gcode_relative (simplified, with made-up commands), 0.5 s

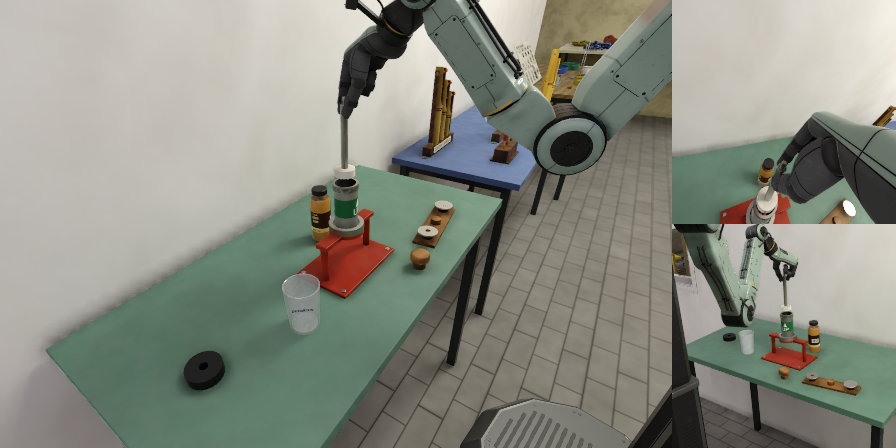R 623 226 1215, 18 29 -94, 84 -54 0, 3, tips 20 39 148, 22 68 150, 8 55 76, -13 51 68. Camera 94 780 1401, 61 -60 -52, -71 -70 -3

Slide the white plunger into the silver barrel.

G91 G1 X0.6 Y-1.6 Z-12.2 A0.0 B0.0 C0.0 S0.0
